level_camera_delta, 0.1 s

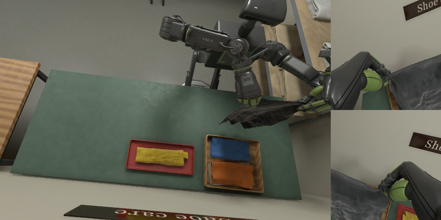R 392 547 235, 48 82 -32, -6 -33 -94, 0, tips 13 43 124, 24 48 125, 7 50 127, -10 43 56, -22 42 51. L 596 550 221, -38 88 -30, 9 36 93, 0, tips 14 -45 124, 24 -49 125, 6 -50 126, -10 -43 56, -22 -42 51. Base. Camera 1005, 8 94 33, 100 -8 0

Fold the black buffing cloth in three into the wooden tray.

R505501470498500500500t507539477i493482491m497478485r500500500l501499501 L502500470498500500500t506462477i493520490m498519487r500500500l501501500 B500500500
